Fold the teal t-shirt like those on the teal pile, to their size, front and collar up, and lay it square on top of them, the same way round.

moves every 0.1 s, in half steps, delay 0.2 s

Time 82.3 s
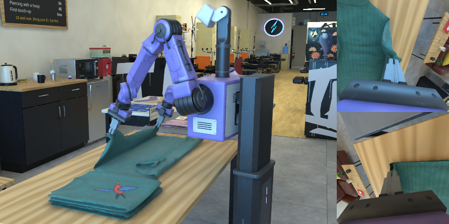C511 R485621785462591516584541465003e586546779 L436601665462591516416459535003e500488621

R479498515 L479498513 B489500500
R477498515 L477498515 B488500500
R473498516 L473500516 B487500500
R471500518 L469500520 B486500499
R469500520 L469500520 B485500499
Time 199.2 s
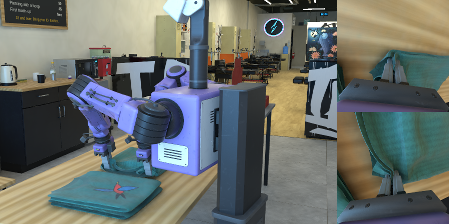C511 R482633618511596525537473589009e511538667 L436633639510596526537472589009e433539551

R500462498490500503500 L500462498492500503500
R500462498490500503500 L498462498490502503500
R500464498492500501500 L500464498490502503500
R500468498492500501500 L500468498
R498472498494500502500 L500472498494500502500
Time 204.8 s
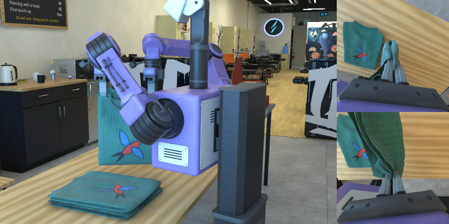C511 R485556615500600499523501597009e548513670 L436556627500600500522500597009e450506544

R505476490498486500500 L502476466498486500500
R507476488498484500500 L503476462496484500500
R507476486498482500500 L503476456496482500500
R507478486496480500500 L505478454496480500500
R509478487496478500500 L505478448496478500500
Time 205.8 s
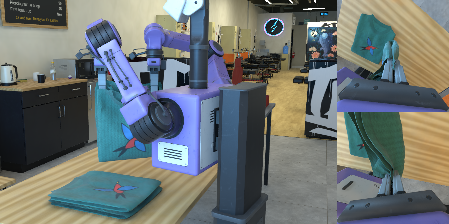C511 R488548611500600496500504600009e548511668 L437548611500600496500504600009e453497530

R511488483492468499500 L519488429492468499500
R511488483492468499500 L521488427492468499500e516480443
R511490483492466497500 L523490425490466497500e504488440
R509492483490466497500 L525492425490466497500e488498435
R509494481490466495500 L527494426490466495500e480506435
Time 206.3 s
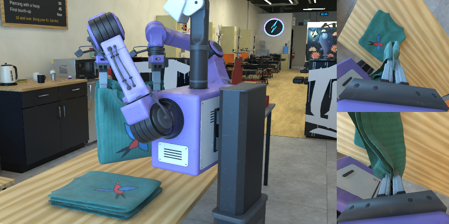C511 R490545608501600491479509597009e548511668 L440545597501600492479508597009e457492519

R507496482490466495500 L531496426490466495500e476512434
R509498483490464495500 L533496426490466495500e480512437
R507498482490464495500 L537498428488466495500e484512439
R507498482490466495500 L537498432488466495500e488512443
R507500482492466495500 L538498434490466493500e490512445
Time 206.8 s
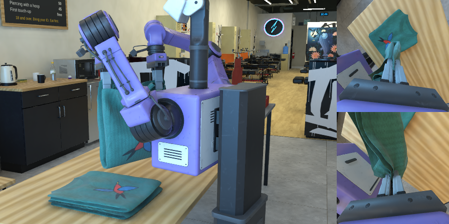C511 R491544604507599486458516589009e546511669 L446544582506599487457515589009e454492506

R507500484492468493500 L538500438490468493500e489514447
R505502484492468493500 L538500440490470493500e489516449
R505502486492470493500 L538502444490470493500e489520453
R507502486492472493500 L539500450493472491500e487522455
R507502488492474493500 L537502456493474491500e485522459
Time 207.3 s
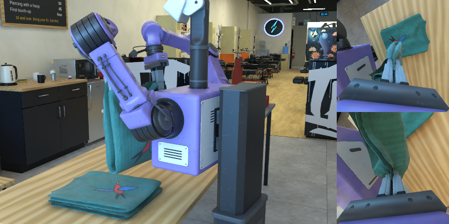C511 R493544601514597482439522576009e542512668 L453544569513598483439522576009e451495495

R505502488492476493500 L537502460493476491500e482524463
R505502488494478494500 L532502464492478493500e482524469
R503502490494480494500 L530502468494480494500e482524473
R502500494496486496500 L520500477496486496500e487518481
hold
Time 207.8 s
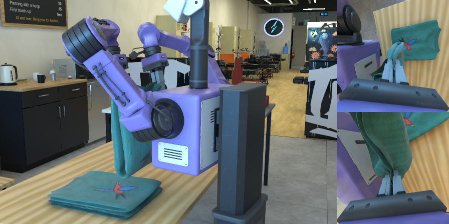C511 R494544598521596481428529563009e538512667 L460544560521596481428529563009e448500487

L504500496
R502500500500498500500
hold
hold
hold
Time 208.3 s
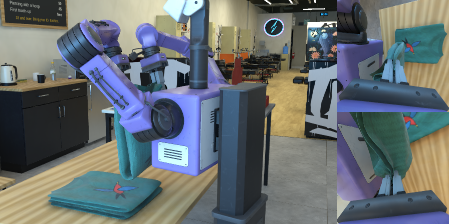C511 R494544597524595480425531558009e537512667 L463545557524595481425531558009e447502484

B502500508
B505500523
R498500500 B508500542
L496500498 B511501556
B513501564
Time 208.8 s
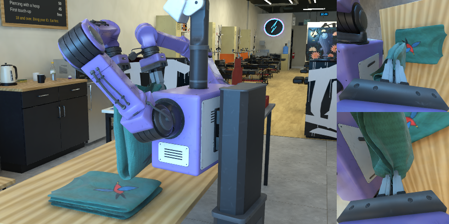C511 R493544597524595481423531556009e533512667 L463544556525595482423531556009e448502482

B514501564
R500500498500498500500 B512501558
B510500546
B506500529
R504498502
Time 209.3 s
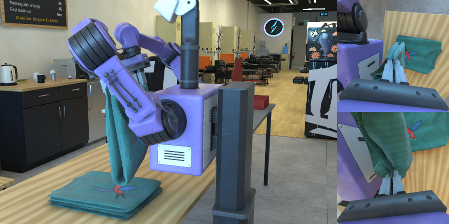C511 R477545589528595487413531538009e502512667 L457545542528595488413531538009e459502467

hold
hold
hold
R498500500500500500500
L498500500
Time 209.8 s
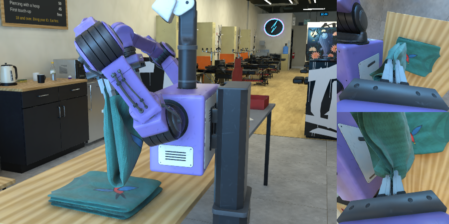C511 R474545586529595489411531533009e495512665 L456545539529595489411531533009e462502464

hold
hold
hold
hold
hold
